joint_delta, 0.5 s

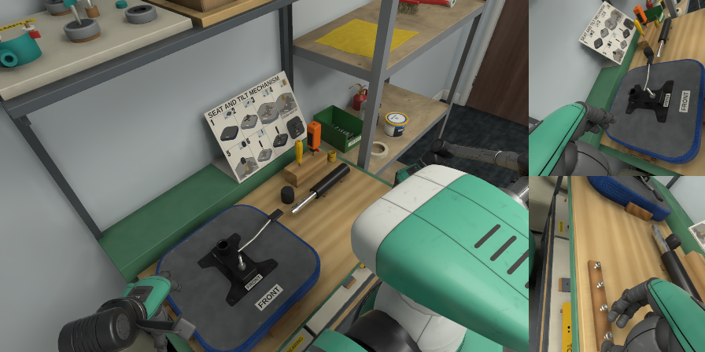R joints 79 106 -102 87 139 -60 -96, 294 -545 59, -2 1 -100, 58 82 -1, 23, tips 15 28 124, 23 65 125, 6 66 125, -10 40 66, -21 39 60. L joints 95 96 -50 116 121 -89 -16, 342 338 418, 1 0 -100, -70 71 -1, 96, tips 15 12 123, 21 -106 124, 4 -106 125, -13 -107 122, -28 -104 102. Torso joints 271. Base. Camera -8 368 1027, 55 -46 -69, -69 -72 -8

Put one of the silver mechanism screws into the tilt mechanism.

R497473479471520513477499t500500500i500500500m500500500r500500499l500500499 L500499500500500500500500 B500500500
